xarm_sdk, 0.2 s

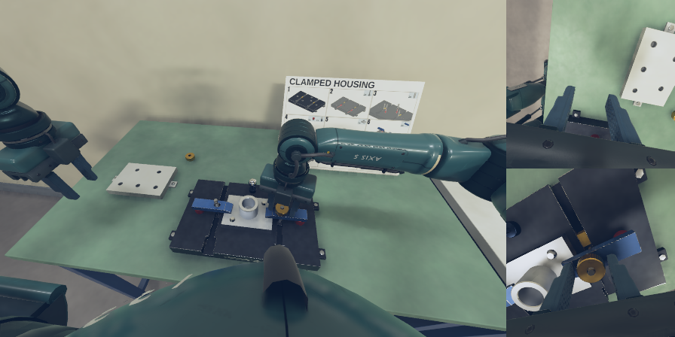R 375 -32 84, -1 1 -100, -23 -97 -1, 44. L 319 401 183, -1 0 -100, 100 -2 -1, 42. Base. Head 7 46. Camera 110 9 492, 69 8 -72, 12 -99 0
right.set_servo_cartesian([374.8, -32.1, 83.8, -179.4, 0.5, -13.3])
right.set_gripper_position(337)
left.set_servo_cartesian([318.9, 400.8, 183.4, -179.6, -0.2, 88.8])
left.set_gripper_position(321)
base.move(0.0, 0.0, 0.0)
head.move(6.7, 45.8)

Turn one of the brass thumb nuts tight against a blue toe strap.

right.set_servo_cartesian([374.7, -32.1, 84.1, -179.4, 0.4, -13.3])
right.set_gripper_position(28)
left.set_servo_cartesian([318.8, 400.8, 183.4, -179.6, -0.2, 88.8])
base.move(-0.1, 0.2, 0.0)
head.move(6.9, 45.8)
